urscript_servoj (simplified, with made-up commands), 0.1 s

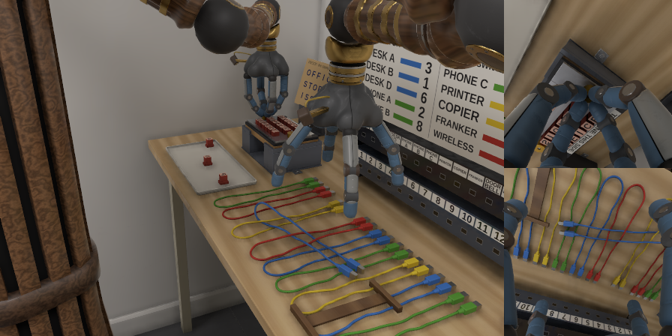R joints 90 76 -119 143 58 -85 11, 364 -343 178, 0 0 -100, 67 74 0, 195, tips 0 -110 179, 110 0 179, 0 110 179, -110 0 179. L joints -55 60 91 93 -58 -93 -155, 682 160 120, -2 -4 -100, 46 89 -4, 8, tips 0 15 177, 15 -1 178, 0 -13 177, -15 0 178. Torso joints 471. Camera -273 -792 550, 62 66 -42, 73 -69 0
right: servoj([1.5710, 1.3296, -2.0811, 2.5009, 1.0151, -1.4770, 0.1844])
right: rq_move(0)
right: set_thumb([0.000, -0.110, 0.179])
right: set_index([0.110, 0.000, 0.179])
right: set_middle([0.000, 0.110, 0.179])
right: set_ring([-0.110, 0.000, 0.179])
left: servoj([-0.9603, 1.0410, 1.5887, 1.6153, -1.0205, -1.6157, -2.7016])
left: rq_move(244)
left: set_thumb([0.000, 0.015, 0.177])
left: set_index([0.015, -0.001, 0.178])
left: set_middle([0.000, -0.013, 0.177])
left: set_ring([-0.015, 0.000, 0.178])
set_torso([0.471])

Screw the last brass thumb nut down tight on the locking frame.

right: servoj([1.5726, 1.3301, -2.0819, 2.5023, 1.0142, -1.4767, 0.1843])
left: servoj([-0.9658, 1.1021, 1.6515, 1.6364, -1.0651, -1.5591, -2.3414])
left: rq_move(233)
left: set_thumb([0.000, 0.018, 0.178])
left: set_index([0.019, 0.000, 0.179])
left: set_middle([0.000, -0.018, 0.178])
left: set_ring([-0.019, 0.000, 0.179])
